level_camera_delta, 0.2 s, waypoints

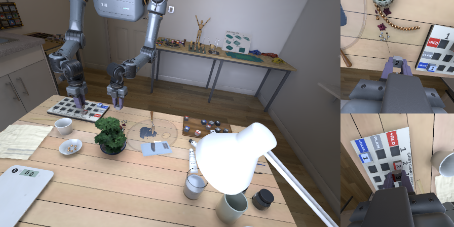R -425 545 731, -1 100 0, -16 -1 -99, 24. L -228 545 758, 0 100 0, -99 0 17, 24. Base. Camera 616, 8 59 80, 99 -13 0

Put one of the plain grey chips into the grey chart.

R500500500500500500476 L500500500500500500476 B500475499
